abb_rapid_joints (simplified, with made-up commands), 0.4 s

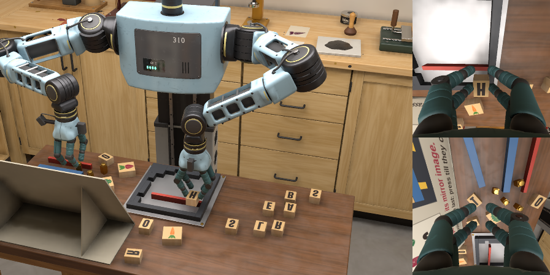R joints 61 69 -69 132 -102 92 67, 355 -227 125, 0 0 -100, -100 9 0, 15, tips 19 -16 131, 19 16 131, -19 16 131, -19 -16 131. L joints 103 39 -125 125 -97 62 169, 355 128 68, 0 0 -100, 9 100 0, 20, tips 19 18 131, 19 -18 131, -19 -21 131, -19 21 132. Torso joints 787. Base. Camera 1584 391 991, -84 -16 -51, -19 98 0
T_ROB_R: MoveAbsJ [60.6,68.6,-69.4,132.4,-102.5,91.6,67.0], v10, fine, tool0;
T_ROB_R: g_MoveTo 15.2;
T_ROB_R: Set_thumb [18.6,-15.8,131.0];
T_ROB_R: Set_index [18.6,15.5,131.4];
T_ROB_R: Set_middle [-18.6,15.5,131.2];
T_ROB_R: Set_ring [-18.6,-15.7,131.1];
T_ROB_L: MoveAbsJ [103.5,39.4,-125.0,124.7,-96.9,62.5,168.8], v10, fine, tool0;
T_ROB_L: g_MoveTo 20.3;
T_ROB_L: Set_thumb [18.6,18.3,131.3];
T_ROB_L: Set_index [18.6,-18.2,130.7];
T_ROB_L: Set_middle [-18.6,-20.7,131.4];
T_ROB_L: Set_ring [-18.6,20.7,131.6];
Set_torso [787.2];
Set_base [0.0,0.0,0.0];

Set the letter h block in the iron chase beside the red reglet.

T_ROB_R: MoveAbsJ [60.8,68.6,-69.4,132.4,-102.3,91.7,67.0], v10, fine, tool0;
T_ROB_R: g_MoveTo 14.8;
T_ROB_R: Set_index [18.6,15.6,131.4];
T_ROB_R: Set_middle [-18.6,15.6,131.2];
T_ROB_R: Set_ring [-18.6,-14.9,131.0];
T_ROB_L: MoveAbsJ [102.0,38.9,-124.9,123.7,-97.8,62.2,168.8], v20, fine, tool0;
T_ROB_L: g_MoveTo 20.7;
T_ROB_L: Set_thumb [18.6,18.4,131.4];
T_ROB_L: Set_index [18.6,-18.5,130.8];
T_ROB_L: Set_middle [-18.6,-6.6,126.4];
T_ROB_L: Set_ring [-18.6,6.6,126.6];
Set_torso [786.2];
Set_base [-0.1,0.0,0.0];
